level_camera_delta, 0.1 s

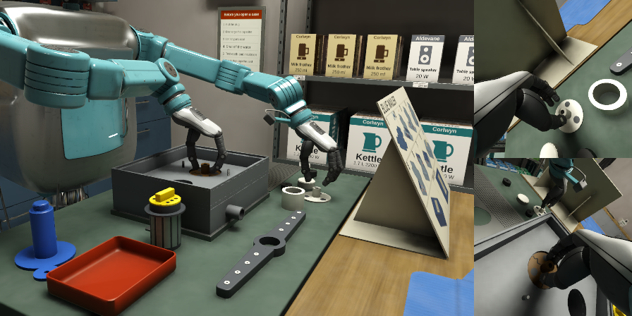R -67 262 890, 0 100 0, 95 0 -30, 29, tips 15 25 125, 24 69 125, 6 69 125. L 204 296 923, 0 100 0, -88 0 47, 29, tips 15 -25 125, 24 -68 125, 7 -69 125. Base. Camera 348, 1 26 96, 100 -3 0

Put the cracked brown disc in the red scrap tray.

R500500500500500500492t500506500i500495500m500495500 L500500500500500500501t500500500i500500500m500500500 B500500500
